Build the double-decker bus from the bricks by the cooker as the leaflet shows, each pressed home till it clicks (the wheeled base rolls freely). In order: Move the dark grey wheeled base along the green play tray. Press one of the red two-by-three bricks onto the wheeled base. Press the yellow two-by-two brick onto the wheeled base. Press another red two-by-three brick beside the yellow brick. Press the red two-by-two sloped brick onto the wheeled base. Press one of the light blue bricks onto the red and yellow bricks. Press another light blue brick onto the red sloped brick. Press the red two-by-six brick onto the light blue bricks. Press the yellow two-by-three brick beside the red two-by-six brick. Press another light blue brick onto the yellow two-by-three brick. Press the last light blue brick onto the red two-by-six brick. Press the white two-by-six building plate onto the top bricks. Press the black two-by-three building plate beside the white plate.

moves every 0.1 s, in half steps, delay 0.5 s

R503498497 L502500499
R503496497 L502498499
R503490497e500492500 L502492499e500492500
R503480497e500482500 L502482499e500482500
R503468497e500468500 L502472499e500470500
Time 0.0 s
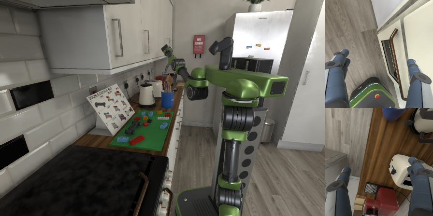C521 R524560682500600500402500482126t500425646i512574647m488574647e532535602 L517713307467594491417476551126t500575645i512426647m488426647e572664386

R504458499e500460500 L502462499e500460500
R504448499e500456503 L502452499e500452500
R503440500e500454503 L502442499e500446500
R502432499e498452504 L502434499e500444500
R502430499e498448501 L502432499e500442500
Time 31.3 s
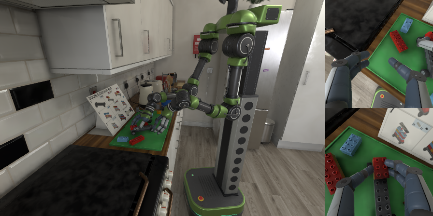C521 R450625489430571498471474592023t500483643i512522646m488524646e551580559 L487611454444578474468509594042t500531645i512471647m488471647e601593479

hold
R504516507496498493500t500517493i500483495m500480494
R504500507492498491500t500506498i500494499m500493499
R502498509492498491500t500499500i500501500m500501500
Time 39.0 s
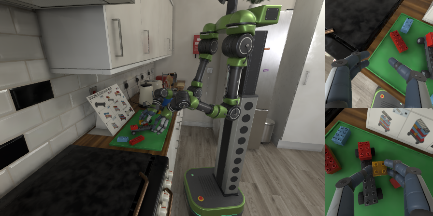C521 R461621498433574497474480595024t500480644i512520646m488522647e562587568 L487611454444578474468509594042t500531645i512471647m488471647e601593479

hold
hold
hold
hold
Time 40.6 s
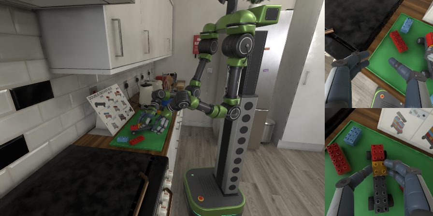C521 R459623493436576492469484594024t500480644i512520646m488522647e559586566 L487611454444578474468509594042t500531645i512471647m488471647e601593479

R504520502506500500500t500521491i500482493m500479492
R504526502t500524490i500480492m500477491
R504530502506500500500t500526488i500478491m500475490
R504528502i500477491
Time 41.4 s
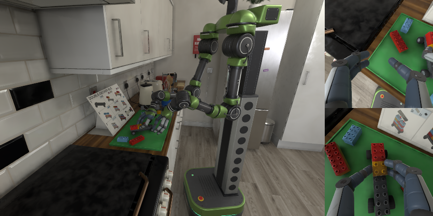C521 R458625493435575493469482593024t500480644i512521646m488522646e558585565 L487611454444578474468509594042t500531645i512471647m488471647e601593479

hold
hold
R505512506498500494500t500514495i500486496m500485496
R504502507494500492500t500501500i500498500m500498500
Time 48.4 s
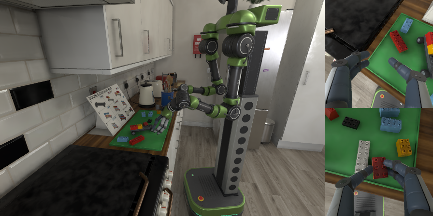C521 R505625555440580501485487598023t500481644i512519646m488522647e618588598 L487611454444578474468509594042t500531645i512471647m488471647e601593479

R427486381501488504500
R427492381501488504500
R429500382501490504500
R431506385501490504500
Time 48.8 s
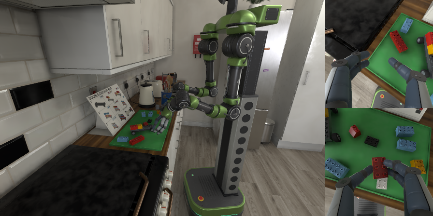C521 R495620538439579500481485597023t500480644i512519646m488522647e598593593 L487611454444578474468509594042t500531645i512471647m488471647e601593479

R441512400501490504500
R451514418500492503500
R465514443501494502500
R477510464
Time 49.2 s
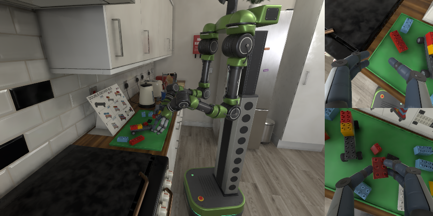C521 R482618518437578497475483595023t500480644i512519646m488522647e580593582 L487611454444578474468509594042t500531645i512471647m488471647e601593479

R490506482
R498502494498498501500
hold
R501498502
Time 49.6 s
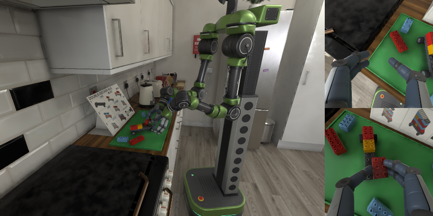C521 R472620501436577495471482594023t500480644i512519646m488522647e569590572 L487611454444578474468509594042t500531645i512471647m488471647e601593479

Rt500524490m500471487
hold
hold
hold
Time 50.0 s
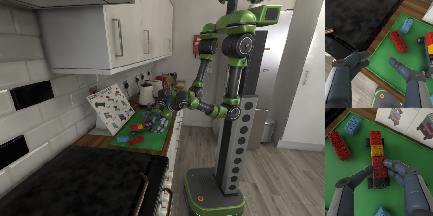C521 R470622497436576494469481593023t500480644i512519646m488522647e567589571 L487611454444578474468509594042t500531645i512471647m488471647e601593479

hold
R500500500501502502500
R496502498
R495504497504502502500
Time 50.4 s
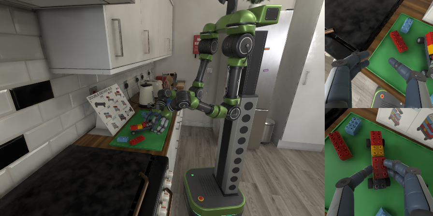C521 R470622497436576494469481593023t500480644i512519646m488521647e567589571 L487611454444578474468509594042t500531645i512471647m488471647e601593479

R496504498
R497504500
R498504501501502502500
R500504503
R501506502
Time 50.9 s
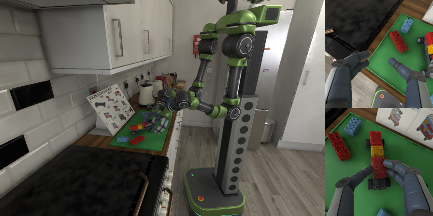C521 R469622497435576496470480593023t500480644i512519646m488521647e566589570 L487611454444578474468509594042t500531645i512471647m488471647e601593479

R501508502
R503510500
R503516500503500500500
R504526502506500500500
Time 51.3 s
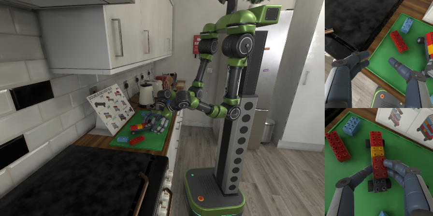C521 R468623497435576497471479593023t500480644i512519646m488521647e566589569 L487611454444578474468509594042t500531645i512471647m488471647e601593479

R506534500508500501500
R506540500508500501500
R506536500507500499500t500526487m500475490
hold
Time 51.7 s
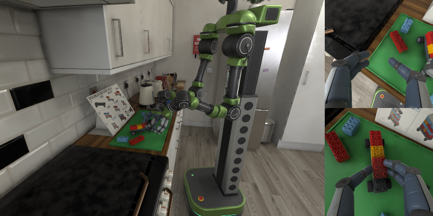C521 R468624496434575497472479593023t500480644i512519646m488521647e566589569 L487611454444578474468509594042t500531645i512471647m488471647e601593479

R505534503
hold
hold
hold
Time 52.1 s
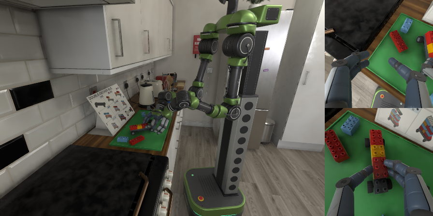C521 R468625496431573500472475593023t500482643i512520646m488523647e566588569 L487611454444578474468509594042t500531645i512471647m488471647e601593479

hold
R504516507495498491500t500521491i500477492m500475491
R502502509491498489500t500510497i500490497m500488497
R501498507489498491500t500499500i500501500m500500501
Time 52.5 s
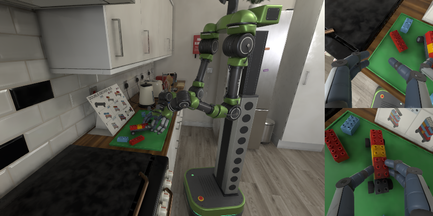C521 R468625496431572501473473593022t500483642i512521646m488524647e566588568 L487611454444578474468509594042t500531645i512471647m488471647e601593479

R500498506t500499499i500502500m500502500
Rt500498500i500504501m500503500
R504496505t500498500i500506501m500504500
R507490505t500492501i500510501m500506499
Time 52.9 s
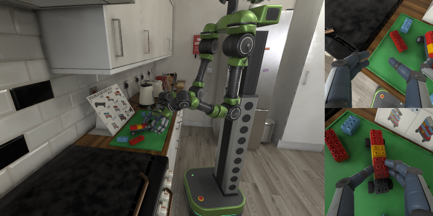C521 R469625496432574499472476593023t500482643i512521646m488524647e566588569 L487611454444578474468509594042t500531645i512471647m488471647e601593479

R507478505500498500500t500489502i500509500m500504499 Lt500501500i500499500m500499500
R519462513499492498500i500505500 L501502507500504500500
R535450523499484498500t500496502i500501500m500499500 L497504515500508500500
R559452539497474497500t500506500i500494500m500495499 L492506533500516500500
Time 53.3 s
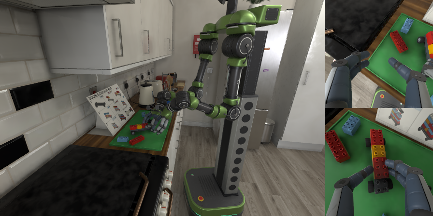C521 R468625496434575497471479593029t500479643i512524646m488527647e566589570 L487611454444578474468509594042t500531645i512471647m488471647e601593479

R580464550497464497500t500502500i500497500m500497500 L487506550500526500500
R595482559496458495500t500506499i500495499m500494499 L482504568500536500500
R600496562498454494500t500515495i500488497m500487497 L479502578500542500500
R603508562498454494500t500503500i500498500m500498500 L475502584497546500500
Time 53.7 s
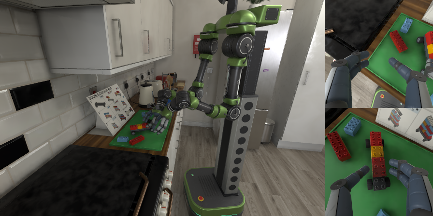C521 R471620498435576494468480592045t500469645i512531646m488531646e567589571 L486611455443578475470509595044t500531645i512470647m488470647e601593479

R600516562498454494500t500494502i500503501m500504501 L473502586497548500500
R600522562498454494500t500491503i500506502 L472500587498548501500
R600524562498454494500m500504501 L474500587500548500500
R599524561499454496500 L474500587500548500500
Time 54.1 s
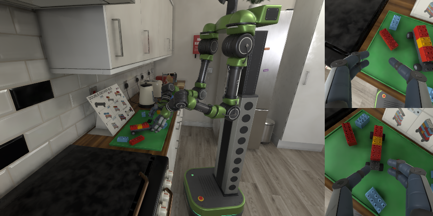C521 R487615508441577477445482582023t500481642i512522645m488521645e578592581 L483612466439579487490509599044t500531645i512470647m488470647e598593478

R595524556500456494500t500499500 L474502587500548500500
R581522549500462494500 L473504589500550500500
R566518538500468494500 L472508587500550500500
R547512528500478497500 L472510587500548500500
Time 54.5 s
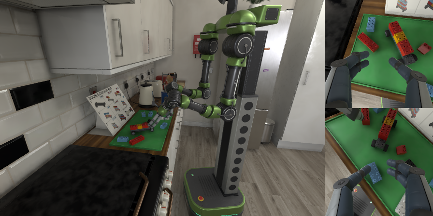C521 R501618516450578463427485567036t500473645i512526646m488526646e590593589 L479613479438578501514510598044t500531645i512470647m488470647e592593477

R531508518500486497500 L473516586500548500500
R519504510502492499500 L473522586498546501500
R510502505 L475528582498546501500
L477534572498540501500
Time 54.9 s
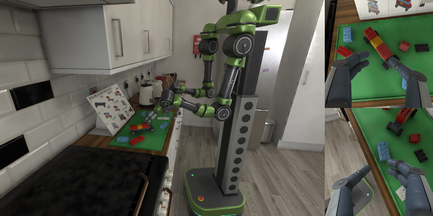C521 R516622525462579452413487548038t500472645i512527647m488527647e600592593 L474613495440578518541511590044t500531645i512470647m488470647e582592477

R503500500500500500500 L482538560500534500500
L488534542500524500500
L495528525501514502500
L499516511
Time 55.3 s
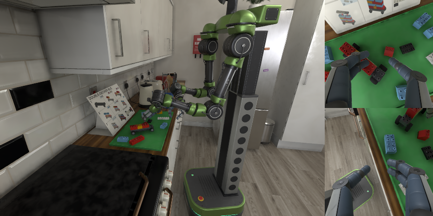C521 R520623527466580450410488542038t500472645i512527647m488527647e602592594 L469617509447578532564512576044t500531645i512470647m488470647e572590478

L501508504500502500500
hold
hold
hold
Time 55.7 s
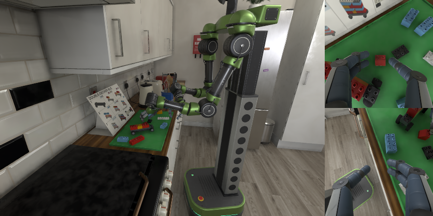C521 R520623527466580450410488542038t500472645i512527647m488527647e602592594 L466623518453578541576512564044t500531645i512470647m488470647e565587480

hold
hold
L503506500
L503516500
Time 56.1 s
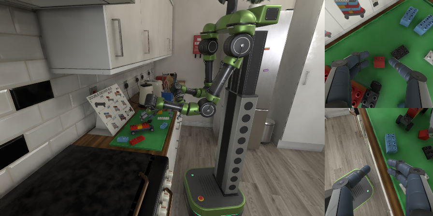C521 R520623527466580450410488542038t500472645i512527647m488527647e602592594 L466624518453578541576512564044t500531645i512470647m488470647e565587480

L503530500
L500540500
L500538500
L500528500
L503514500
hold
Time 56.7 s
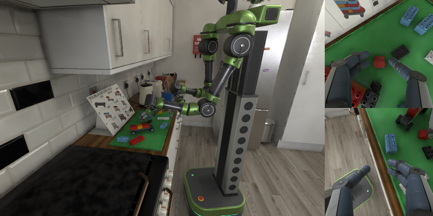C521 R520623527466580450410488542038t500472645i512527647m488527647e602592594 L466626518453578541576512564044t500531645i512470647m488470647e565587480

hold
Lt500496500i500504500m500504500
Lt500488500i500512500m500512500
L502500499t500488500i500512500m500512500
